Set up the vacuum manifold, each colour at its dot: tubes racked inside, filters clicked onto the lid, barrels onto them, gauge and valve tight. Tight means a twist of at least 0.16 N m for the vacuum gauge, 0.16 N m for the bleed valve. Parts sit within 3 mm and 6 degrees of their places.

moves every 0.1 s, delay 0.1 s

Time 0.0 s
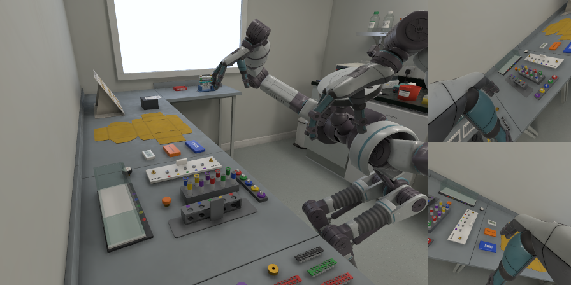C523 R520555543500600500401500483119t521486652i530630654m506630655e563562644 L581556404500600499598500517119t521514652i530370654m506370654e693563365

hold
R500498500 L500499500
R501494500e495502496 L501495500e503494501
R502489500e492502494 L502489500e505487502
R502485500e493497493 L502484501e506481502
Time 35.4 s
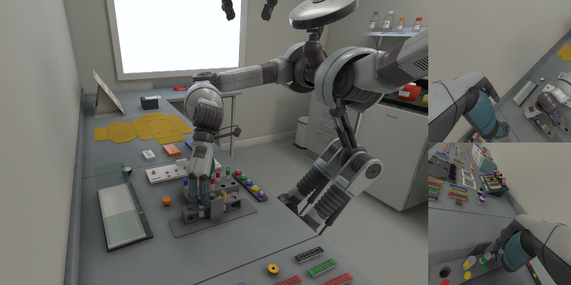C523 R491615412497600497474496404005t521544653i533568654m509569654e491558553 L520488403500600499599500517036t521481653i522403654m508446593e645481373

Rt500508498i500496499m500496499
Rt500503499i500499499m500499499
Rt500499500i500501500m500501500
hold
Rt500499500i499501500m500501500
Rt500499500i500501500m500501500
Rt500497500i500503500m500503500
Rt500494500i500509500m500508500
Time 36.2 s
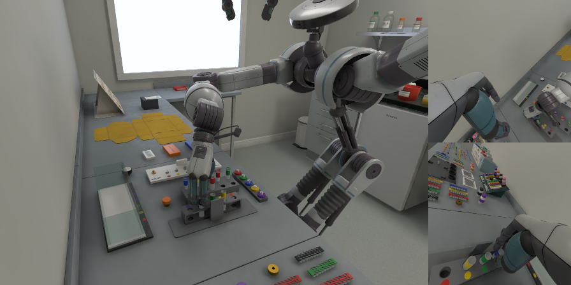C523 R491615412497600497474496404009t521541653i533570655m509572654e491558553 L520488403500600499599500517036t521481653i522403654m508446593e645481373

Ri500509500
Rt500498500i500506500m500504500
R500497500
R500486500
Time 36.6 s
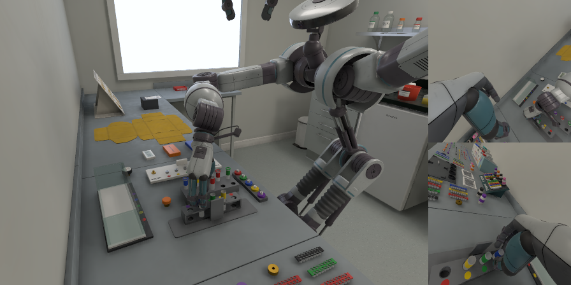C523 R491615412497600497474496404022t521536653i533579654m509578654e491558553 L520488403500600499599500517036t521481653i522403654m508446593e645481373

R500475504i500499500
R499476519
R497484536499500499500e493492535
R496492547e493496547
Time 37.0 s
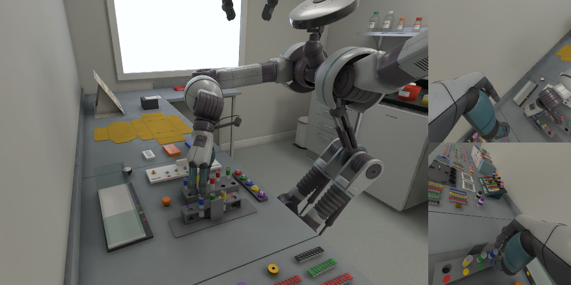C523 R491607416497600496474496404021t521537653i533578654m509578654e489555556 L520488402500600499599500517036t521481653i522403654m508446593e645481373

R496497549499500499500e495500549
R498504540e498505541
R498505528500499499500e500505530
R499504514500499499500e500502516
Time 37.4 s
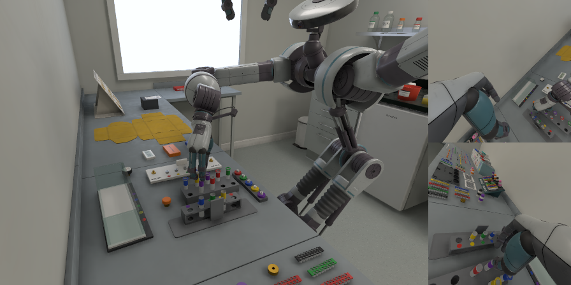C523 R490606435497600494474494404021t521537653i533578654m509578654e487555575 L520488403500600499599500517036t521481653i522403654m508446593e645481372

hold
hold
R500500500
R500502501
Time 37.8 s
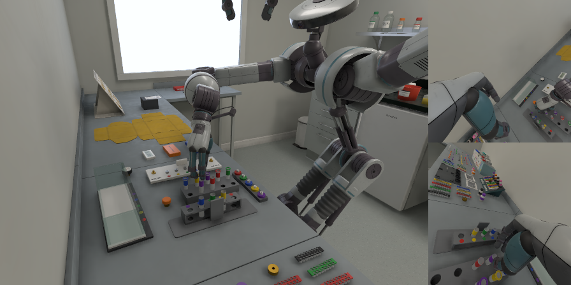C523 R490607437498600494474494404021t521537653i533578654m509578654e487555579 L520488403500600499599500517036t521481653i522403654m508446593e645481373

R500509501
R500516501500501499500
R500520500
R500518500500500500500
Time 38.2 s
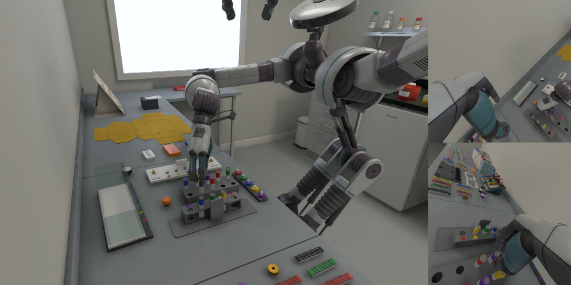C523 R490611437499600495473494404021t521537653i533578654m509578654e488558580 L520488403500600499599500517036t521481653i522403654m508446593e645481373

R500511500
hold
hold
hold
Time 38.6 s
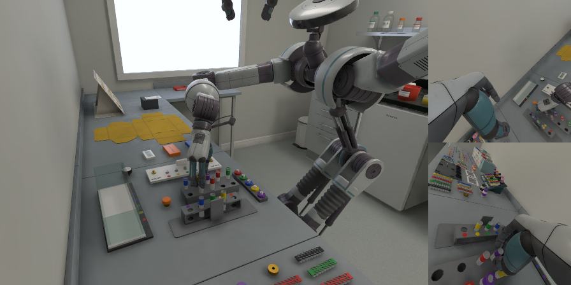C523 R490615437499600495474494404021t521537653i533578654m509578654e488561580 L520488403500600499599500517036t521481653i522403654m508446593e645481373

Rt500502500i500499500m500499500
Rt500505500i500496500m500495500
Ri500495500
Rt500505500i500495500m500495500
Rt500504500i500495500m500495500
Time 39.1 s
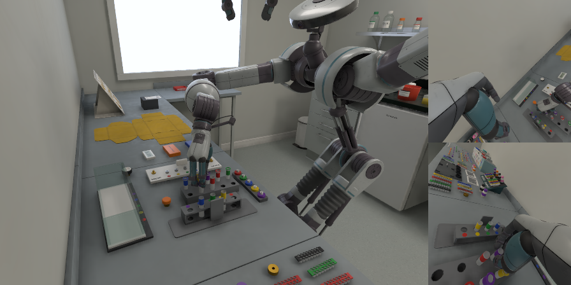C523 R490615437499600495474494404012t521541653i533574655m509574654e488561580 L520488403500600499599500517036t521481653i522403654m508446593e645481373

Rt500504500i500495500m500495500
Rt501500500i500499500m500495500
Rt501503499i500499499m500500499
Rt501508497i499497498m500499498
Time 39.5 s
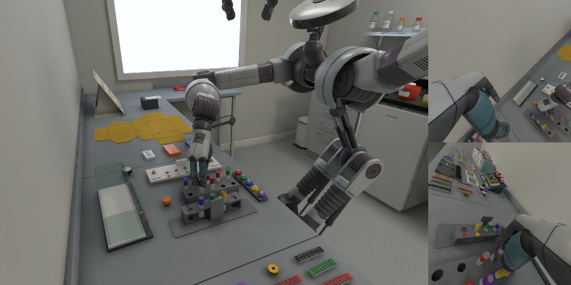C523 R490615437499600494474494404008t521542654i534571655m509569655e488561580 L520488403500600499599500517036t521481653i522403654m508446593e645481373

Rt501513496i499495498m500497498
R500498500i499494498
R500484500m500495498e498487499
R500468499e497478498
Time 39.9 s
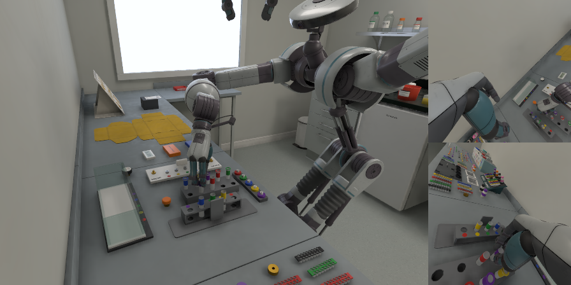C523 R490614437499600495474494404005t521545653i534571654m509570654e488561580 L520488403500600499599500517036t521481653i522403654m508446593e645481373

R499455495e497474494
R497454488e497473486
R493463472
R489476456
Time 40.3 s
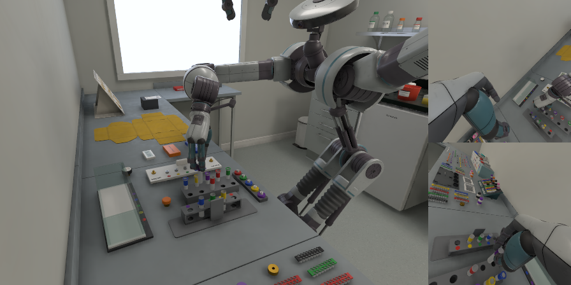C523 R489596434499600494474494404005t521545653i534571654m509570654e487550577 L520488403500600499599500517036t521481653i522403654m508446593e645481373

R488483448
R488486449e507490450
R491503460500500501500e507498461
R493522474e506510475
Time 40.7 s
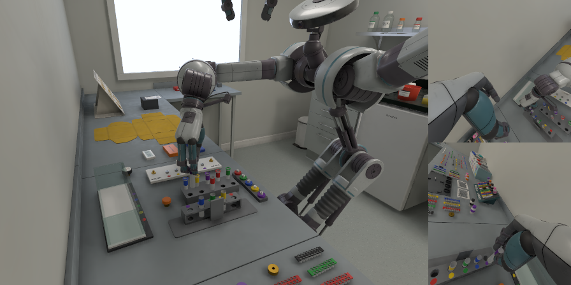C523 R484589413499600495474495404005t521545653i534571654m509570654e488546557 L520488402501600499599500517036t521481653i522403654m508446593e645481373

R496536488e504521489
R497533497e502518499
R500522500
R500508501
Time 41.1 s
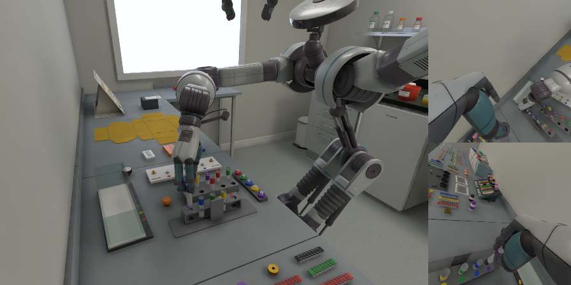C523 R482602408499600495474495404005t521545653i534571654m509570654e490551550 L520488403500600499599500517036t521481653i522403654m508446593e645481373

hold
R501500500
hold
hold
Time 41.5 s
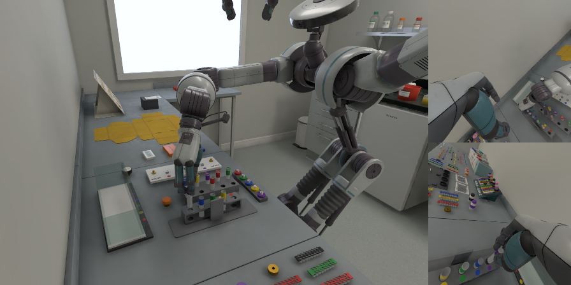C523 R483603408498600495474495404005t521545653i534571654m509570654e490552550 L520488403500600499599500517036t521481653i522403654m508446593e645481373

R500506500498500500500
R501512500497500500500
R501517501
R500518500
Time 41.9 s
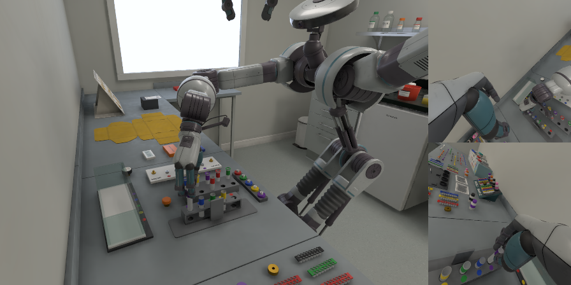C523 R483606408498600492474492404005t521545653i534571654m509570654e491555552 L520488403500600499599500517036t521481653i522403654m508446593e645481373

R499522500
R500523500e501509500
R500515500e501506500
Re500502500
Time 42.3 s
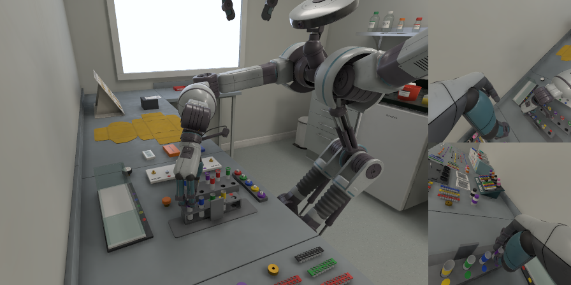C523 R483615408498600493474492404005t521545653i534571654m509570654e491559552 L520488403500600499599500517036t521481653i522403654m508446593e645481373

hold
hold
Rt501508498i499496499m500497499
Rt500503500i500499500m500499500
Rt500499500i500501500m500501500
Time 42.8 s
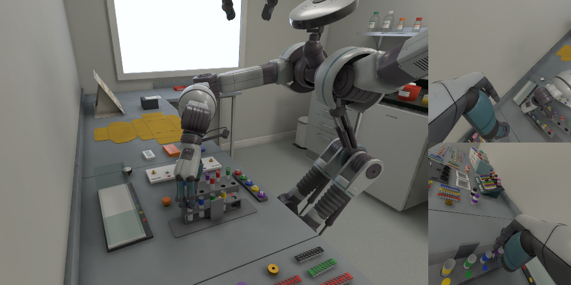C523 R483615408498600492474492404005t521545653i534571654m509570654e491560552 L520488403500600499599500517036t521481653i522403654m508446593e645481373

hold
Rt500499499
Ri500501500m500501500
Rt500497500i500503500m500503500
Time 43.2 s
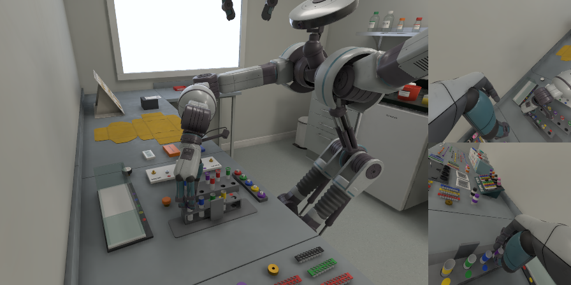C523 R483615408498600492474492404008t521543653i534572654m509571654e491560552 L520488403500600499599500517036t521481653i522403654m508446593e645481373

Rt500494500i500506500m500507500
Ri499506500m500508500
Rt500497500i500503500m500505500
R500497500i500501500m500501500
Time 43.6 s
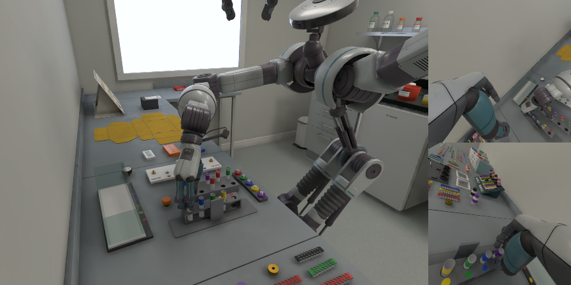C523 R483615408498600492474492404020t521538653i534578654m509578654e491560552 L520488403500600499599500517036t521481653i522403654m508446593e645481373

R500486500
R501474503
R508474517
R516483533e493489532
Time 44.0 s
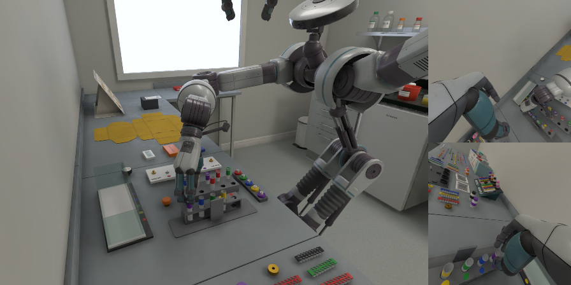C523 R483608409498600492474492404020t521538653i534578654m509578654e491557552 L520488403500600499599500517036t521481653i522403654m508446593e645481373

R521492543501500500500e493493541
R522497547e494496542
R523502547e496500543
R522501545e498499541
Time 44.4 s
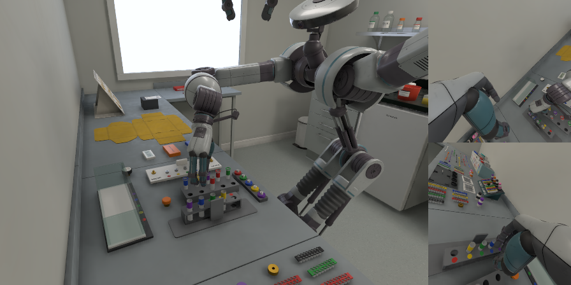C523 R492605427498600493474492404020t521538653i534578654m509578654e488554568 L520488403500600499599500517036t521481653i522403654m508446593e645481372

R518502537502499499500
R513506527
R507505514
hold
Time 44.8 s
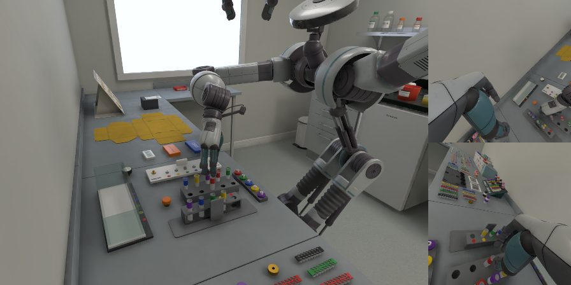C523 R499606441498600494474493404020t521538653i534578654m509578654e487555582 L520488403500600499599500517036t521481653i522403654m508446593e645481373

hold
hold
R501508500
R501516500501501500500
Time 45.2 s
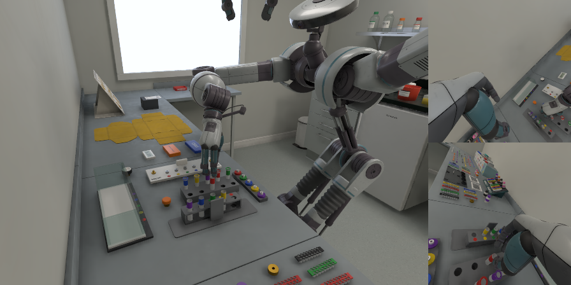C523 R499607441498600494474494404020t521538653i534578654m509578654e487555583 L520488403500600499599500517036t521481653i522403654m508446593e645481373

R500521500
R500519500500500500500
R500512500
hold
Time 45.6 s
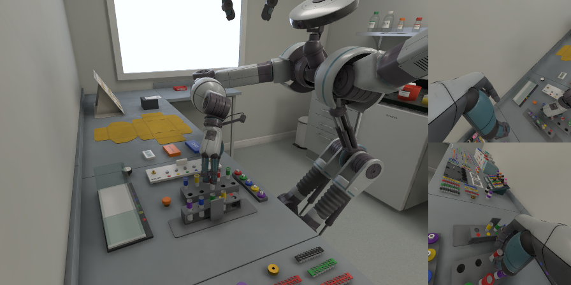C523 R499615442498600495474495404020t521538653i534578654m509578654e488560583 L520488403500600499599500517036t521481653i522403654m508446593e645481373

hold
hold
Ri500499500
Rt500503500i500495500m500496500
hold
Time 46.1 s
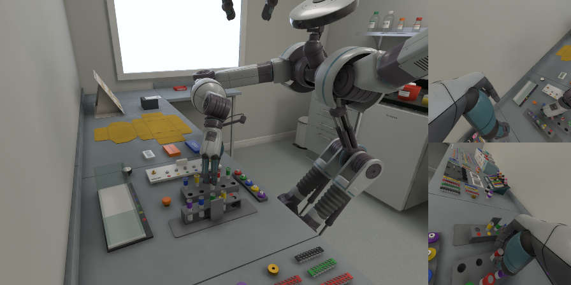C523 R499615442498600495474494404020t521538653i534578654m509578654e488560583 L520488403500600499599500517036t521481653i522403654m508446593e645481373

Rt500503501i500495500m500496501
Rt500503501i500495500m500496501
Rt500503500i500495500m500495500
Rt500505500i500495500m500494500
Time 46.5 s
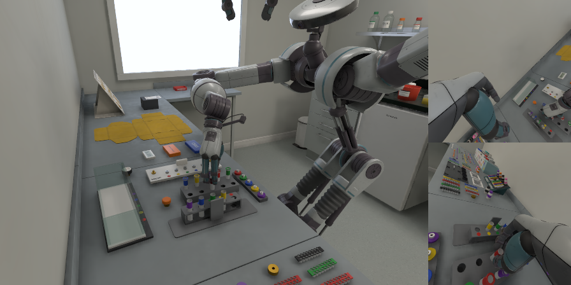C523 R499615442498600495474495404012t521541653i534572655m509574655e488560583 L520488403500600499599500517036t521481653i522403654m508446593e645481373

Rt500501500i500495500m500494500
Rt500502499i499499499m500499499
Rt500506498i499498499m500498498
Rt501512496i499497498m499497497
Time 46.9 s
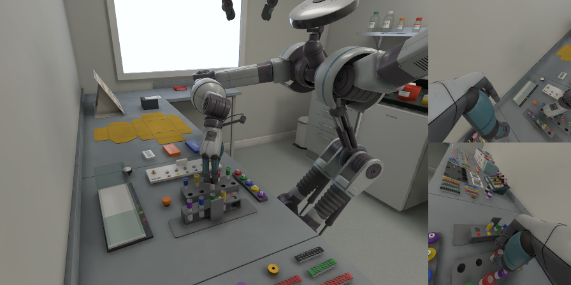C523 R499615442498600495474494404007t521541654i534568655m509569655e488560583 L520488403500600499599500517036t521481653i522403654m508446593e645481373

Rt501513496i499495498m499495497
R500498500
R500486500m500494498e498489500
R500472500m500495498e497481499
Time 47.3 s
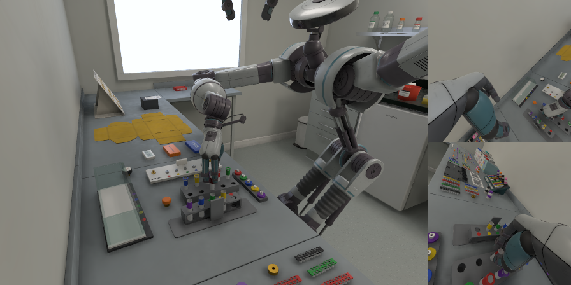C523 R499615442498600495474495404004t521544653i534568654m508570654e488560583 L520488403500600499599500517036t521481653i522403654m508446593e645481373

R502464498e497477497
R504466496500499500500e498480494
R507476492500493500500e498485493
R511488488500486500500
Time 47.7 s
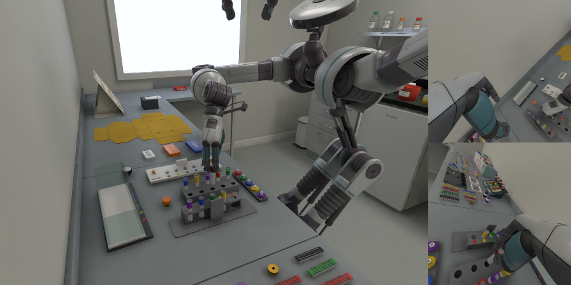C523 R500602441498600495474494404005t521544653i534568654m509570654e487552582 L520488403500600499599500517036t521481653i522403654m508446593e645481373

R514494485500483500500
R516495482500482500500
R517496482500482499500
R519496482500482499500
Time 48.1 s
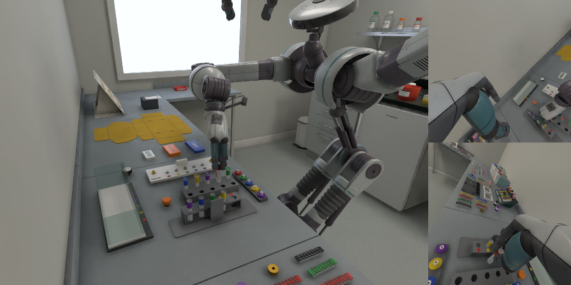C523 R506598435499600495497495400005t521544653i534568654m509570654e487550576 L520488403500600499599500517036t521481653i522403654m508446593e645481373

R518496483499482500500e502502479
R516496483499482500500e502502478
R513499486500485499500
R511506489500488499500
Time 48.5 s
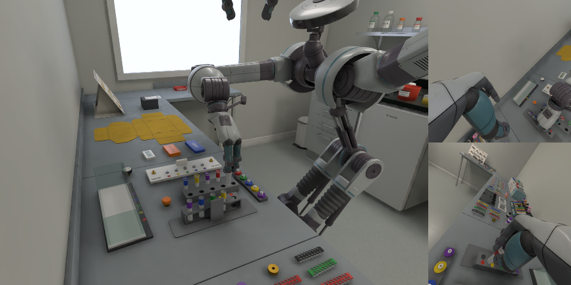C523 R513596427501600494523494403005t521544653i534568654m509570654e487551567 L520488403500600499599500517036t521481653i522403654m508446593e645481373

R507514493500493500500
R503521498
R501516500
R500506500
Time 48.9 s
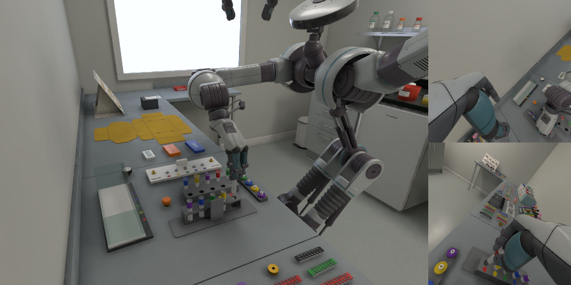C523 R516601424502600495534495406005t521544653i534568654m509570654e489556562 L520488403500600499599500517036t521481653i522403654m508446593e645481373

hold
hold
R501505500498500500500
R501512501497500500500
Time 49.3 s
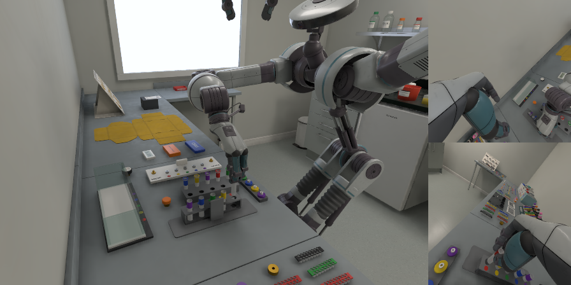C523 R516603424502600494534494406005t521544653i534568654m509570654e489557562 L520488403500600499599500517036t521481653i522403654m508446593e645481373

R500517501e501509505
R499519501
R500522500
R501522500
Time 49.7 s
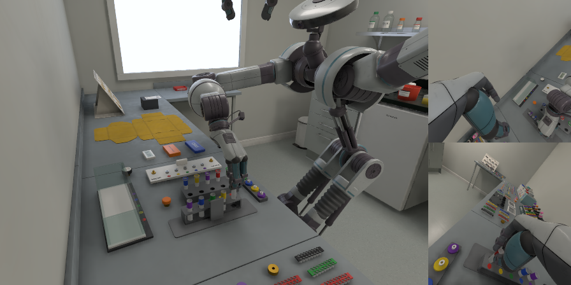C523 R517610424502600492534492406005t521544653i534568654m509570654e489560563 L520488403500600499599500517036t521481653i522403654m508446593e645481373

R500513500
R500505500
hold
hold
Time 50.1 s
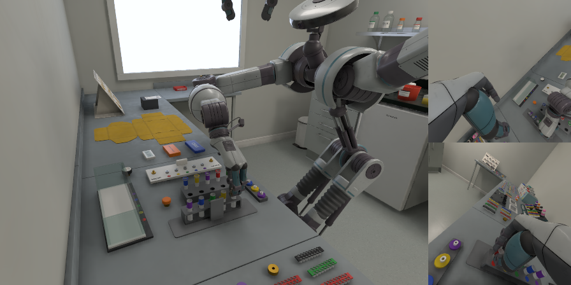C523 R517615424502600492534492406005t521544653i534568654m509570654e490564564 L520488403500600499599500517036t521481653i522403654m508446593e645481373

Rt500508498i499496499m500496498
Rt500503499i500499499m500499499
Rt500499500i500501500m500501500
hold
Rt500499500i500501500m500501500
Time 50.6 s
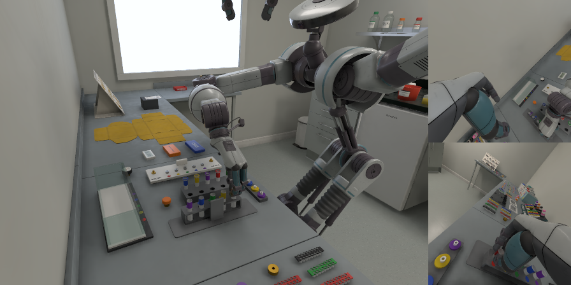C523 R517615424502600492534492406007t521543653i534569654m509571654e490564564 L520488403500600499599500517036t521481653i522403654m508446593e645481373

Ri500501500m500501500
Rt500497500i500503500m500503500
Rt500494500i500509500m500507500
Rm500507500
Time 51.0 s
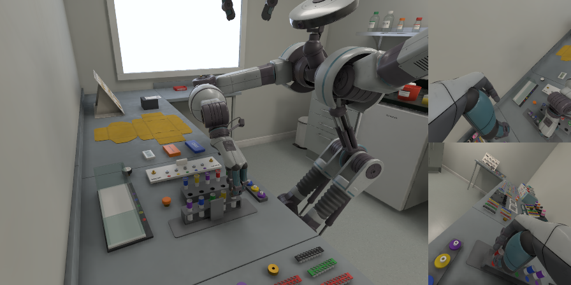C523 R517615424502600492534492406011t521541653i534572654m509573654e490564564 L520488403500600499599500517036t521481653i522403654m508446593e645481373

Rt500497500i500505500m500504500
R500498500t500501500
R500485500t500501500
R499471502500501500500e496481503
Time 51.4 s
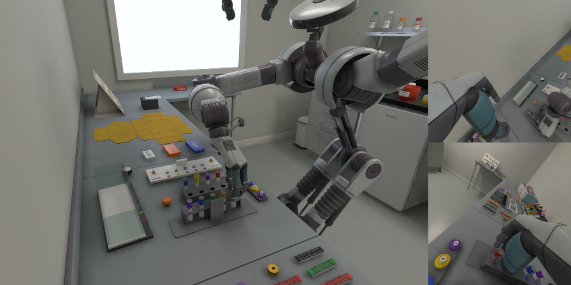C523 R517615424502600492534492406021t521537653i534578654m509579654e490564564 L520488403500600499599500517036t521481653i522403654m508446593e645481373

R495470509500503500500
R490478518501506500500
R484484530501509499500
R477485540501512500500
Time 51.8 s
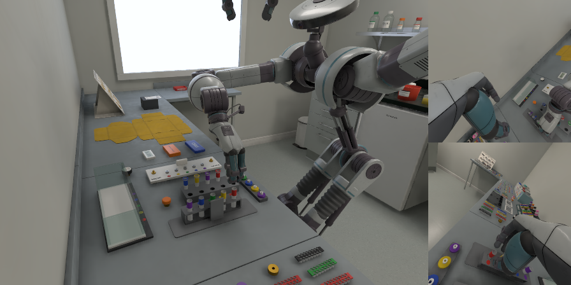C523 R514603429501600493528493404020t521538653i534578654m509579654e488557568 L520488403500600499599500517036t521481653i522403654m508446593e645481373

R475486546501514500500e498485550
R475485547501515499500e500483551
R475485546501515499500e503486550
R475486546502515499500e505488548
